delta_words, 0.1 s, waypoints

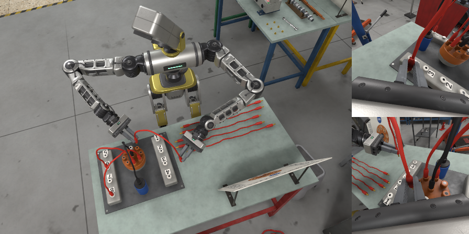R -276 1082 607, 72 48 -51, -57 -3 -82, 14. L -46 1130 522, -62 48 -62, -71 1 71, 14. Base. Camera 1275, -6 83 56, 100 7 0

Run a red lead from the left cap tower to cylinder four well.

R left 4 down 1 near 19 cw 2 tipright 3 close 14 L left 45 down 17 near 34 tipnear 2 ccw 2 tipleft 2 close 14 B500500500
